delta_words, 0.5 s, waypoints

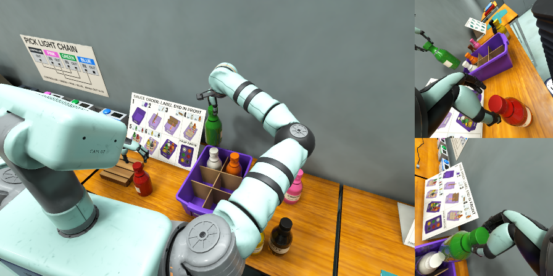R 7 497 749, 1 100 2, -21 -2 98, 29, tips 13 18 104, 17 60 105, 4 58 105. L -301 659 650, 1 100 0, -100 1 -8, 58, tips 12 -4 105, 17 -75 106, 3 -74 105. Base. Camera 854, -2 65 76, 100 3 0

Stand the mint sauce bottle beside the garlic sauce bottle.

R left 30 down 10 near 101 tipnear 1 ccw 8 close 15t502529490i500479493m500490496 L down 2 near 1 open 1t500500500i500500500m500500500 B500500500
